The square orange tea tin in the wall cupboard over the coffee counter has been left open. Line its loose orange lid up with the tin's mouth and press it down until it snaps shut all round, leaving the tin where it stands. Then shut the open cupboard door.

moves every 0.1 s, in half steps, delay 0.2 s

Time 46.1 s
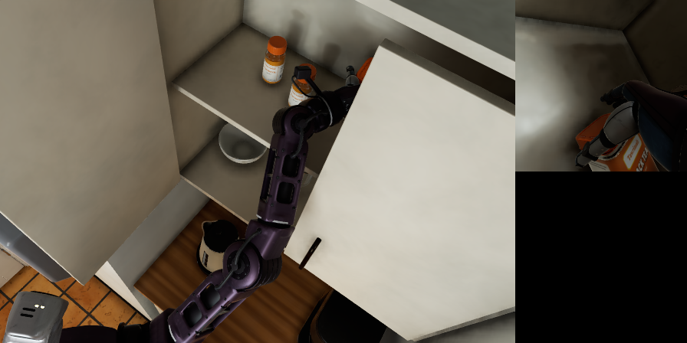C559 R568629387546514587584462462081t512489603i518585605m503590605r489590602l476588586e512675306

R469480485480496490500
R468490484469496485500
R474502485464496485500
R482506486464496485500
R486510488464496485500e513504483
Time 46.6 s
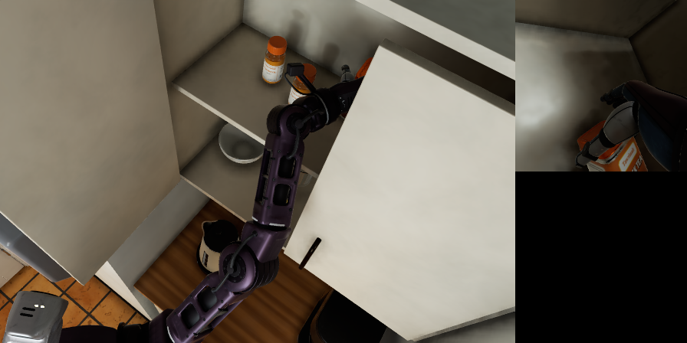C559 R563626384546523586582452469081t512490603i518586605m503590605r489590602l476588585e511672303

R486508488464494485500
R487506490465494483500
R486506491465494483500
R487506492465496483500
R491506494463496483500
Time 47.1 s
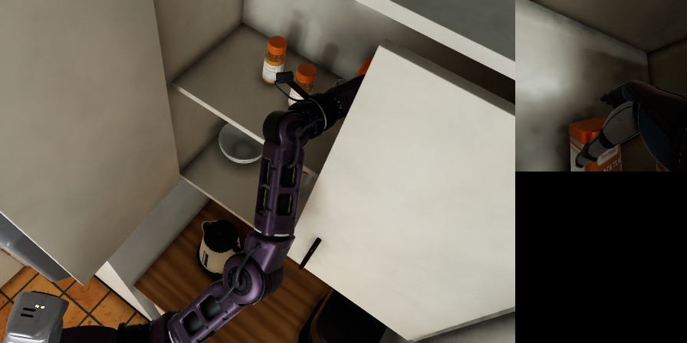C559 R560629381547541578575435489081t512489603i518586605m503590605r489590602l476588585e513672299

R494508499464496485500
R495510504465494483500
R498512507465494483500
R499514508464494482500
R502516509463496483500
